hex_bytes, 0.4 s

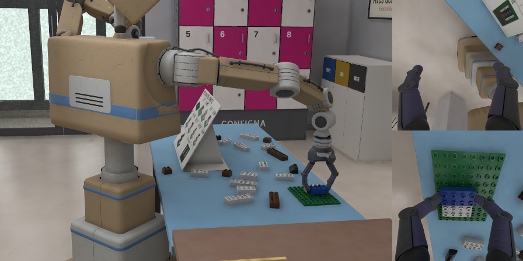R 431 591 1572, -1 100 -1, -98 -1 -17, 56, tips 0 -36 145, 0 37 146. L -265 333 1959, 0 100 0, 80 0 -60, 126, tips 0 75 146, 0 -74 147. Base. Camera 629, 0 24 97, 100 -1 0

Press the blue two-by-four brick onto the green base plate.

7D47F78357FB80081CAB2800800800800800800800800800800800800000800800800800800800800800800
